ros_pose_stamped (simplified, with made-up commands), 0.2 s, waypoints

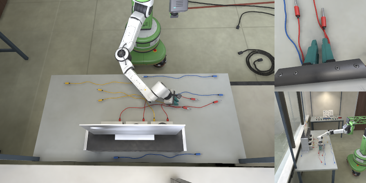R 934 210 37, 11 56 -82, 98 -20 0, 14. Base. Camera 1330 -15 1181, -39 -3 -92, 1 100 -4
pose: {position: {x: 0.9339, y: 0.2098, z: 0.0365}, orientation: {x: -0.740, y: -0.601, z: -0.232, w: 0.190}}
gripper: {position: 0.0143}
base: {forward: 0.0000, left: 0.0000, turn_left: 0.000}

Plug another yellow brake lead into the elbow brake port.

pose: {position: {x: 0.9342, y: 0.2128, z: 0.0211}, orientation: {x: -0.740, y: -0.602, z: -0.233, w: 0.188}}
base: {forward: 0.0000, left: 0.0001, turn_left: 0.000}
